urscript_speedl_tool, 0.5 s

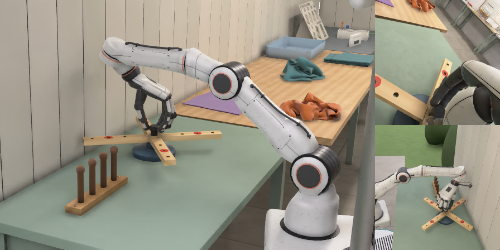R -94 646 2037, 0 100 0, 98 0 22, 24, tips 22 45 176, 30 86 177, 6 95 178, -18 85 172, -39 88 155. Camera 1548, 1 30 95, 100 -4 0

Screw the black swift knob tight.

speedl(in_tool([-0.015, -0.012, -0.075, 0.00, 0.01, -0.49]), a=5)
rq_move(179)
set_thumb([0.000, -0.016, 0.002])
set_index([-0.001, 0.027, 0.003])
set_middle([0.000, 0.006, 0.000])
set_ring([0.000, 0.022, 0.000])
set_little([0.000, 0.022, 0.000])
